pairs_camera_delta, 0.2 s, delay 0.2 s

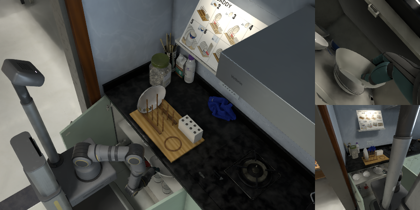R -9 407 1940, 46 14 88, 55 -82 -15, 0, tips 12 35 103, 18 46 105, 3 47 105. Base. Camera 2323, 0 -64 -77

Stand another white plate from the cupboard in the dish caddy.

position x=-4 y=-19 z=-27 rotation rx=-0.2 ry=-0.3 rz=+0.0 thumb thumb_x=+2 thumb_y=+19 thumb_z=-9 index index_x=-1 index_y=-11 index_z=-5 middle middle_x=+1 middle_y=-9 middle_z=-5 | base forward=+0 left=+0 turn_left=+0.0
